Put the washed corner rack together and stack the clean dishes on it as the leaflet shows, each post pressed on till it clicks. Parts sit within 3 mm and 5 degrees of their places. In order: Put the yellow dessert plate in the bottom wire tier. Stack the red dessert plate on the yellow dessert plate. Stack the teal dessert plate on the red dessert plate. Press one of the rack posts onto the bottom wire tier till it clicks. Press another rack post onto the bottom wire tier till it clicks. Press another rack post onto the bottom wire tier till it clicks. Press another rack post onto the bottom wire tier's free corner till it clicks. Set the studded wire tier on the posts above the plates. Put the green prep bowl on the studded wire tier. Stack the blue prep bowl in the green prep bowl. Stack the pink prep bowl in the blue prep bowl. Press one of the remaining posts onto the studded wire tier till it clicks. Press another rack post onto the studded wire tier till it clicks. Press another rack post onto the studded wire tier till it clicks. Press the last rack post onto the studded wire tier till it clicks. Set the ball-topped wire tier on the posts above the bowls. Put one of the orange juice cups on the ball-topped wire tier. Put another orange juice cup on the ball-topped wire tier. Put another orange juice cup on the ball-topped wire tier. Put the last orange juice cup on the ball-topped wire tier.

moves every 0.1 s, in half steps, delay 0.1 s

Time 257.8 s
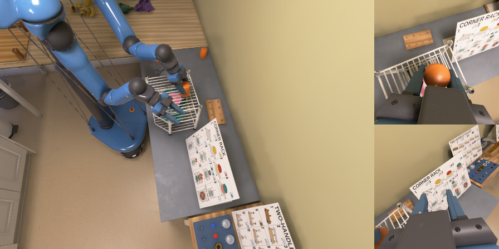C564 R507700356580550467461500408044e408727397 L513712405548587485470500405052e438700465

L500514500
L500530500
L500534502
L500530502
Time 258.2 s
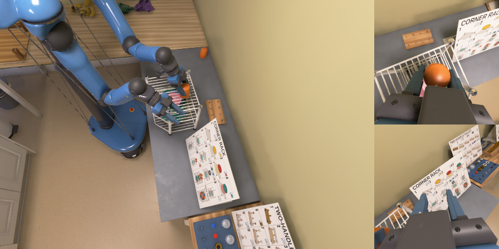C564 R507700355580550467461500408044e408727397 L513716405547587485470500405052e437701466

L500526502
L500520502
L500510500
L498502500500500500516
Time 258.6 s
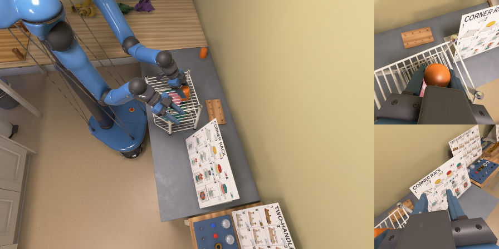C564 R507700356580550467461500408044e408727397 L514721406548587485470500405052e436703468

hold
hold
hold
hold
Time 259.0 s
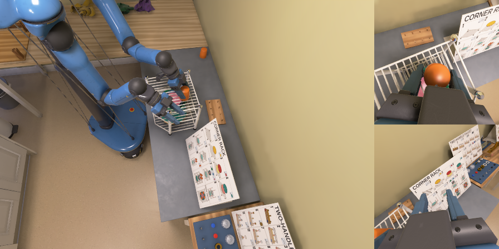C564 R507700356580550467461500408044e408727397 L513721406548587485470500405066e436704468

hold
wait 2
L496478501
L493456503
L489440504
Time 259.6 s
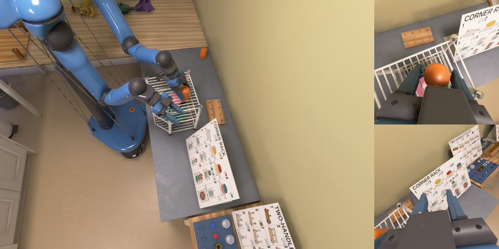C564 R507700356580550467461500408044e408727397 L513720406547587485470500405068e436703467

L484434509
L483448517498496498500
L480468529497490493510
L472486552494482489500
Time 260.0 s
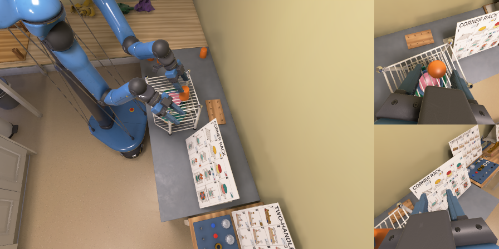C564 R507700355580550467461500408044e408727397 L510707408548586485471499404068e437701466

L465494571490478486500
L460500584489474484500
L457504590487472481500
L455512591489474484500
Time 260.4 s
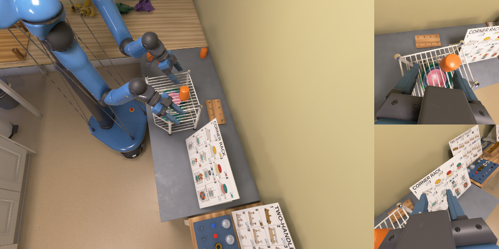C564 R507700355580550467461500408044e408727397 L503705422559580488486495401078e428712474

L455522589492476486500
L461530578498472491500
L467536571500468498500
L464546573504466501500
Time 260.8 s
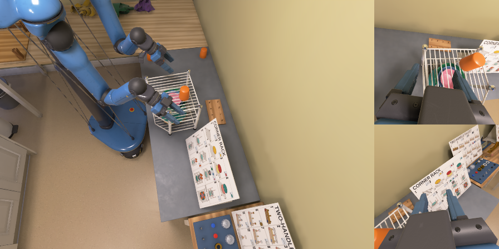C564 R507700356580550467461500408044e408727397 L493709442569572495505489401078e415723487

L459554578504466501500
L457558579504468501500
L457558581504470503500
L456558581504470503500
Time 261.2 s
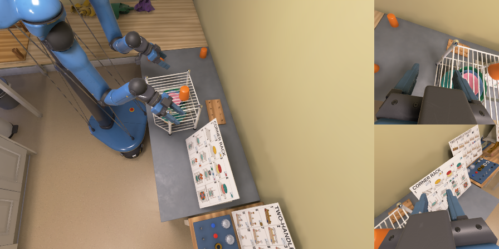C564 R507700355580550467461500408044e408727397 L484721458567572514530491405078e405728499

L457558579504470503500
L457560578504470503500
L457560579504468501500
L455558579504468501500
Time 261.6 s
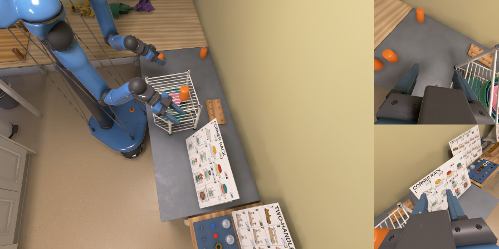C564 R507700356580550467461500408044e408727397 L474734477561573531551493414078e394730512

L455558579504470503500
L455558579504470503500
L455558577502470500500
L455558577502470500500
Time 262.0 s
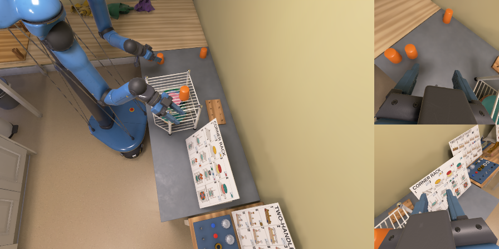C564 R507700356580550467461500408044e408727397 L464747494551573546570496429078e383729524

L453558577504470503500
L453558577504470503500
L453558577504470503500
L454556575504470503500
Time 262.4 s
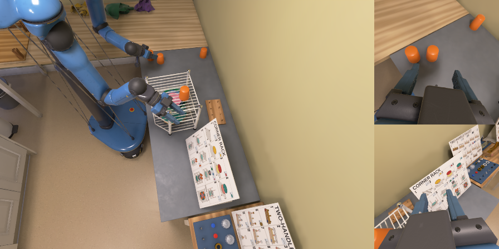C564 R507700356580550467461500408044e408727397 L454761512538572558585498447078e373726531

L456554571502472500500
L463542558502478500500
L474528540502484500500
L488514520
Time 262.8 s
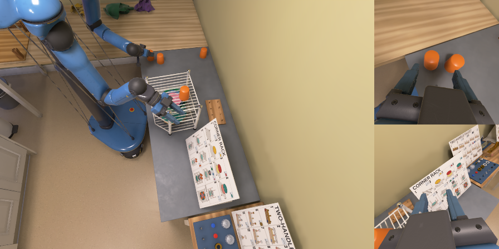C564 R507700356580550467461500408044e408727397 L445772528524571566594500466078e364724533

L497504504
L500500498
hold
L500502502
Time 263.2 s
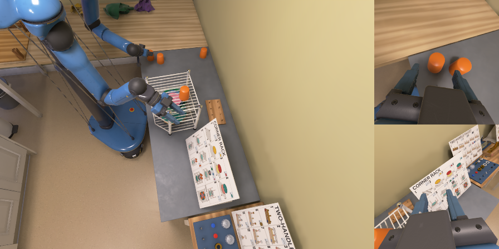C564 R507700356580550467461500408044e408727397 L443774530522571567595500469078e363723532

L504514513
L508528524500498500500
L510540532
L513550537
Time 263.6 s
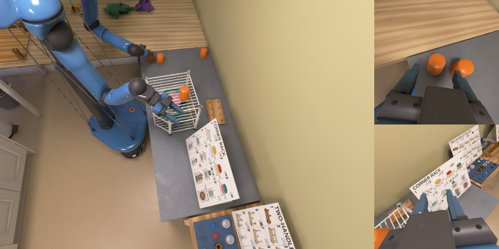C564 R507700356580550467461500408044e408727397 L444778533521571567595500470078e362723530

L512548537
L510542532
L508532524
L503520515
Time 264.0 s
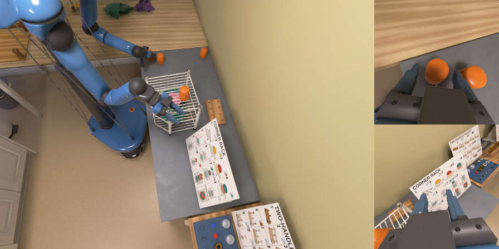C564 R507700356580550467461500408044e408727397 L447788541521571567595500470078e361724524

L503510507
L502502502
hold
L500500500500500500460
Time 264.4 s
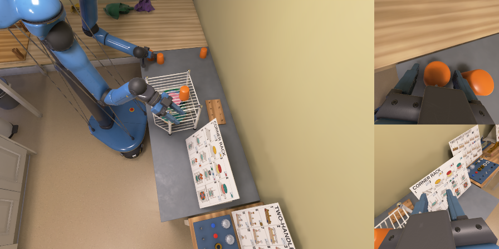C564 R507700356580550467461500408044e408727397 L448791543521571567595500470078e362724522

L500500500500500500460
L500500500500500500460
hold
hold
L500498500500500500460
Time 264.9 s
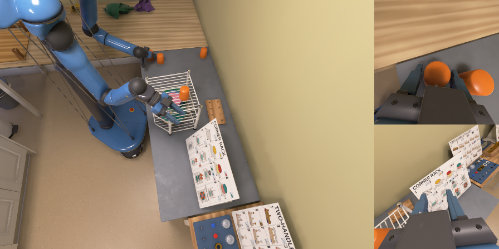C564 R507700356580550467461500408044e408727397 L448791543521571567595500470056e362724522

L500498500500500500460
L498500500500500500490
L498496500500500500490
L500478500500500500490
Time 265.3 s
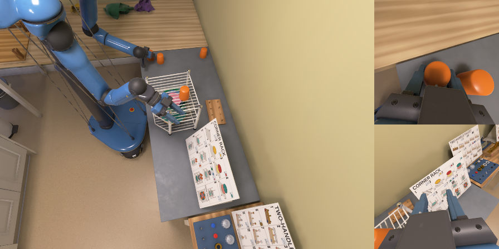C564 R507700356580550467461500408044e408727397 L447791543521571567595500470051e361724522

L500458498
L501446494
L504442489502502500500
L509450475502512500500
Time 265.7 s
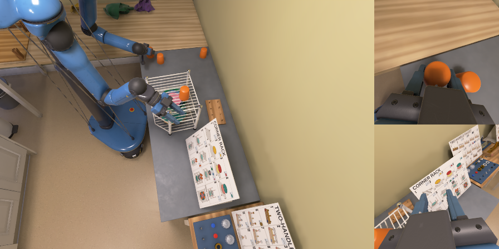C564 R507700356580550467461500408044e408727397 L448781542521571567595500470051e360723523

L515458462500524500500
L522456445500532500500
L527450432500534500500
L528446426500536500500
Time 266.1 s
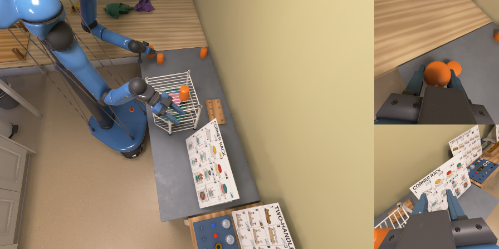C564 R507700356580550466461500408044e408727397 L452771532534570562587500452051e359723529

L528446426500538500500
L528446426500538500500
L528446424500538500500
L527446422500536502500
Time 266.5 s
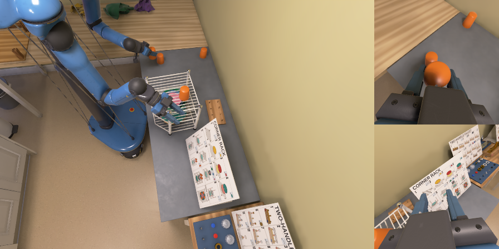C564 R507700356580550466461500408044e408727397 L458758515551570550570501428051e365723535

L526446424500536502500
L526446424498538500500
L526446424498538500500
L524446423500538500500
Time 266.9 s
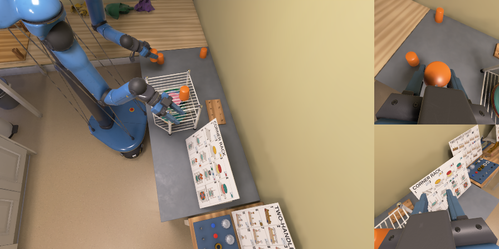C564 R507700356580550466461500408044e408727397 L464746497562571533547500411051e373726534

L524446423500538498500
L524446423500538500500
L522446423500536500500
L523446421498536500500
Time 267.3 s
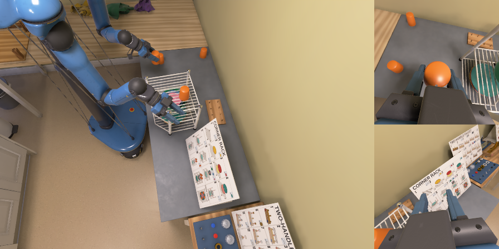C564 R507700356580550466461500408044e408727397 L469734480569571514519501402051e381728527

L523446421498538500500
L522446423500538500500
L520446422500538500500
L520444422500536500500
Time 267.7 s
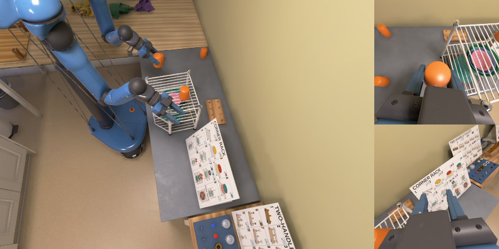C564 R507700356580550466461500408044e408727397 L474722462570571493490501401051e391730516

L520446424500536500500
L517450428498538500500
L517456432498538500500
L513466439500538500500
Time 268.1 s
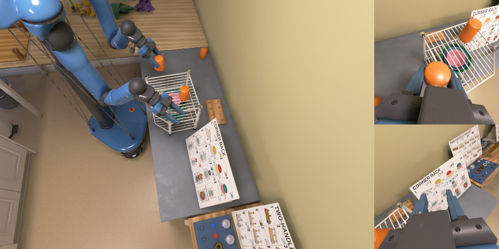C564 R507700355580550466461500408044e408727397 L478711445565571473462500408051e402728503

L512474443500536500500
L518476426500534500500
L523478407500532500500
L525488399498534500500
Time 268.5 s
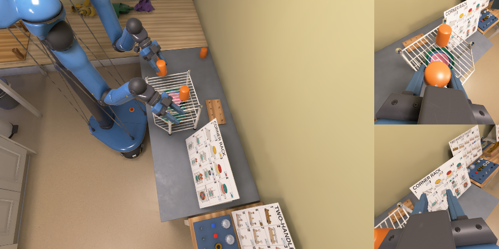C564 R507700356580550466461500408044e408727397 L482705430556571457438501421051e412725493

L523500398498536502500
L522508404498538500500
L520510412498536500500
L514510433500530500500
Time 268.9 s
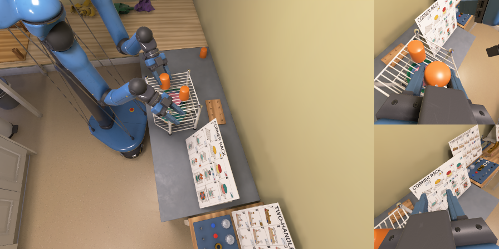C564 R507700355580550466461500408044e408727397 L487705407541571443419501442051e422719483

L508510455500524500500
L505522470498514500500
L503530482
L499522492500500500500
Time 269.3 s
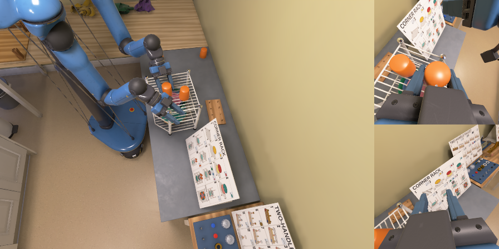C564 R507700355580550467461500408044e408727397 L490709398532571437411500455051e426716480

hold
L500500502
hold
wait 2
L500516500
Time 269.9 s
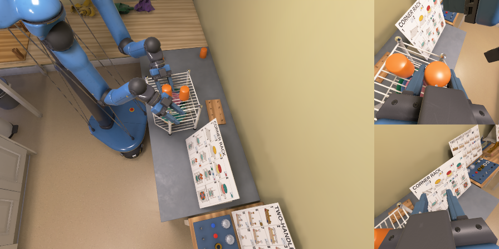C564 R507700356580550467461500408044e408727397 L490711397532571437411500454051e425716480

L500530502
L500534502
L502534502
L502528500
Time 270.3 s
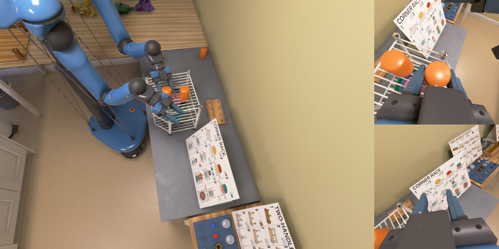C564 R507700356580550467461500408044e408727397 L490716397532571437411500454051e424718482

L500520500
L498510500
L498504500500500500517
hold
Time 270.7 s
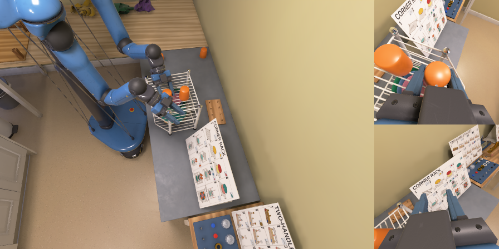C564 R507700356580550467461500408044e408727397 L490721398532571437411500454051e422719484

hold
L500500500
hold
hold
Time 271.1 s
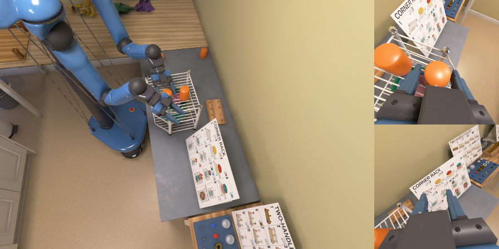C564 R507700355580550467461500408044e408727397 L490721397532571437411500454068e422719484

L497476506
L494454513
L490438519
L490434523
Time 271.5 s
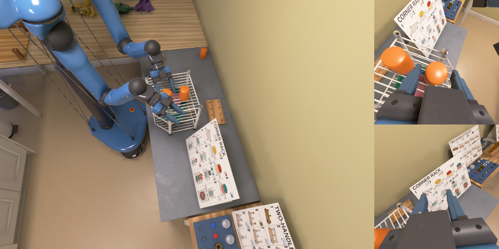C564 R507700356580550467461500408044e408727397 L489715399532571437411500454068e423718483

L490450533500492500500
L490474545500484500510
L488490565500474500500
L484498585500466500500
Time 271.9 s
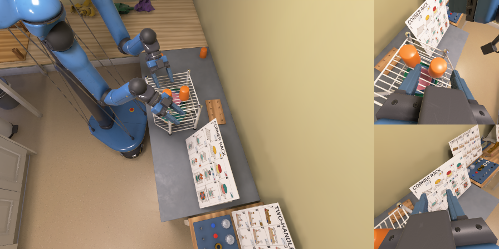C564 R507700355580550467461500408044e408727397 L487706408538571440415500447068e424718483

L480506596500464500500
L480512600500466500500
L483522592502466500500
L485530581502468500500
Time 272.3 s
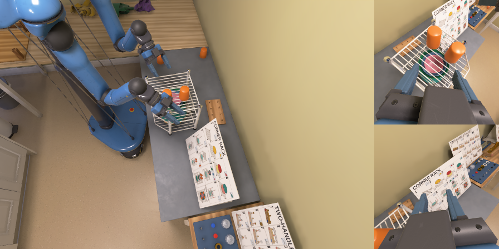C564 R507700356580550467461500408044e408727397 L482707429552571452433500426078e414724493

L487534569500466500500
L490536563500464500500
L488544565502464500500
L485552572500462500500
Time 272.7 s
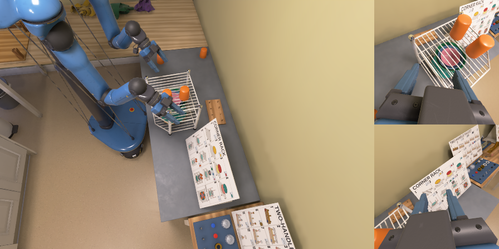C564 R507700355580550467461500408044e408727397 L480715445563571468454500411078e403728503

L484556576500462500500
L484556578502464500500
L482556578500464500500
L482556576500464500500
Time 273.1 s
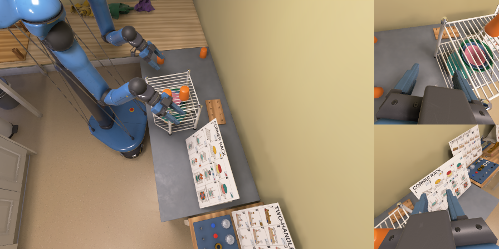C564 R507700356580550467461500408044e408727397 L476727462569571487481500402078e390730516

L482556576502464500500
L482556576502462500500
L482556578500462500500
L482556578500464500500
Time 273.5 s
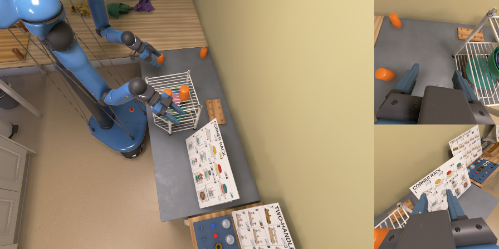C564 R507700356580550467461500408044e408727397 L472740479570571507510500401078e380728527

L480554578500464500500
L480556578500464500500
L480556576502464500500
L478554575502462500500
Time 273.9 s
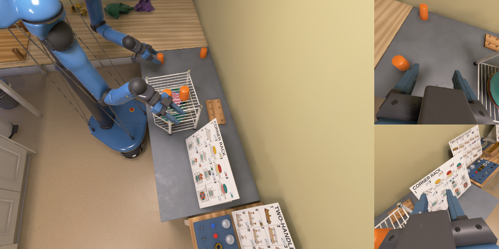C564 R507700356580550467461500408044e408727397 L468753497565571526537500407078e371725533

L478554575500462500500
L478556575500464500500
L478556575500464500500
L479552571500466500500
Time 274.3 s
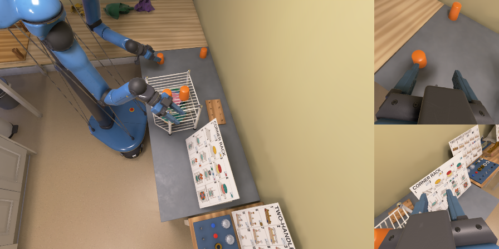C564 R507700356580550467461500408044e408727397 L463766514555571544562500422078e365724533

L482540556500472500500
L487528538502480500500
L492514521502490500500
hold
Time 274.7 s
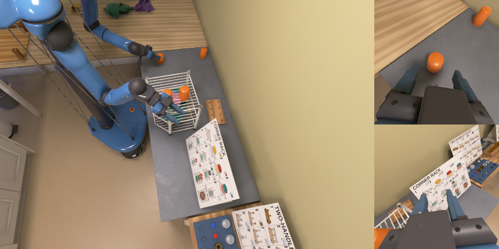C564 R507700356580550467461500408044e408727397 L460774525546571554576500435078e362723530

hold
hold
L509514508
L519530520
L524542527
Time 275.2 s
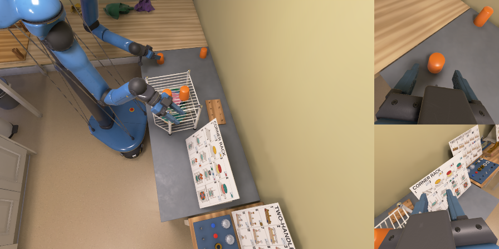C564 R507700356580550467461500408044e408727397 L460775526546571554576500435078e362724529

L527550531
L525548529
L520542524
L515532519
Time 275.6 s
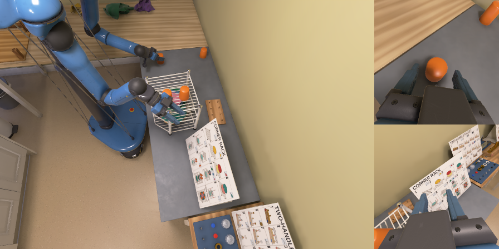C564 R507700356580550467461500408044e408727397 L466786533545571554576501435078e364725522

L510522514
L505510505
hold
hold
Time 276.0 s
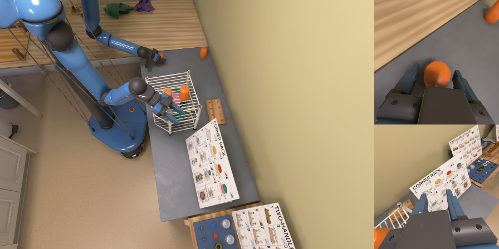C564 R507700356580550467461500408044e408727397 L468791536545571554576501435078e367726520

L500500500498500500460
L500500500498500500460
L500498500500500500460
hold
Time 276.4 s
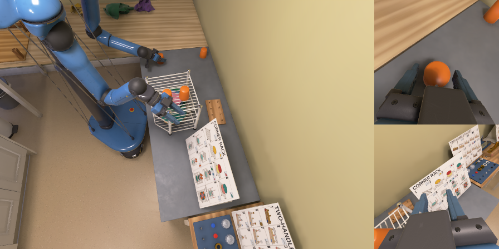C564 R507700356580550467461500408044e408727397 L468791536546571553576500435078e367726519

L500500500500500500460
L500500500500500500460
L500500500500500500490
L500500502500500500490
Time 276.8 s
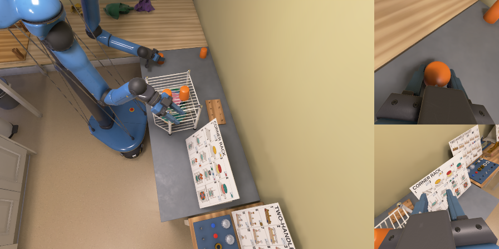C564 R507700356580550467461500408044e408727397 L468791536546571554576500435051e367726519

L500498500500500500490
L500480500
L500460500
L501446496
L502440488500502500500
